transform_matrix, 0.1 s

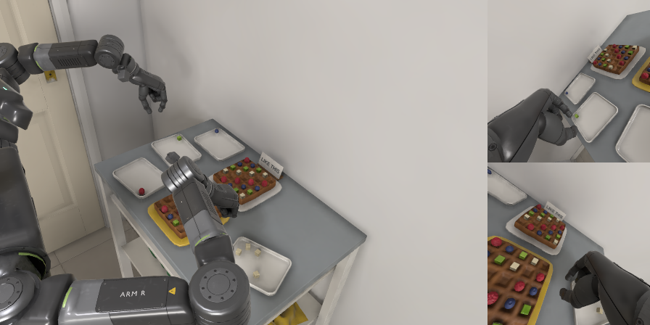R 495 -76 74, 0 1 -100, 100 0 0, 8, tips 15 30 125, 15 63 125, 7 43 74, -10 41 65, -22 39 59. L 491 338 175, 0 0 -100, -98 17 0, 9, tips 15 -30 125, 15 -64 126, 7 -44 74, -10 -40 66, -21 -39 60. Base. Camera 145 -672 827, 44 63 -63, 85 -53 6
right matrix: 0.004 1.000 0.002 0.495 1.000 -0.004 0.006 -0.076 0.006 0.002 -1.000 0.074; gripper: 0.008; thumb: 0.015 0.030 0.125; index: 0.015 0.063 0.125; middle: 0.007 0.043 0.074; ring: -0.010 0.041 0.065; little: -0.022 0.039 0.059
left matrix: -0.173 -0.985 0.005 0.491 -0.985 0.173 0.004 0.338 -0.005 -0.004 -1.000 0.175; gripper: 0.009; thumb: 0.015 -0.030 0.125; index: 0.015 -0.064 0.126; middle: 0.007 -0.044 0.074; ring: -0.010 -0.040 0.066; little: -0.021 -0.039 0.060
base: 0.000 0.000 0.000

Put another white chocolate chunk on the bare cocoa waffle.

right matrix: 0.021 1.000 -0.004 0.499 1.000 -0.021 -0.002 -0.126 -0.002 -0.004 -1.000 0.074; middle: 0.007 0.043 0.073; ring: -0.010 0.040 0.065; little: -0.021 0.040 0.058
left matrix: -0.172 -0.985 0.005 0.491 -0.985 0.172 0.005 0.338 -0.005 -0.004 -1.000 0.175; middle: 0.006 -0.044 0.074
